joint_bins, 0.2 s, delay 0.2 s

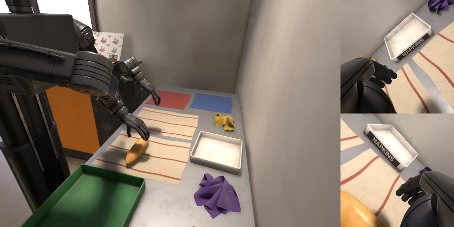R joints 83 -11 -130 104 35 -81 134, 373 104 895, 9 1 -100, 99 6 9, 71, tips 13 -2 104, 17 81 105, 3 81 105, -10 81 102, -24 82 89. L joints -22 38 7 143 25 -81 27, 356 276 978, 0 0 -100, -100 0 0, 81, tips 13 10 103, 18 -89 104, 3 -90 105, -11 -90 102, -24 -88 86. Torso joints 829. Base. Camera 672 -529 1383, -21 85 -48, 97 26 3

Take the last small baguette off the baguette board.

128 128 128 128 128 128 128 225 128 128 128 128 128 128 128 128 128 128 128 128 128 128 128 128 128 128 128 128 128 128 255 128 128 128 128 128 128 128 128 128 128 128 128 128 128 128 128 128 128 128
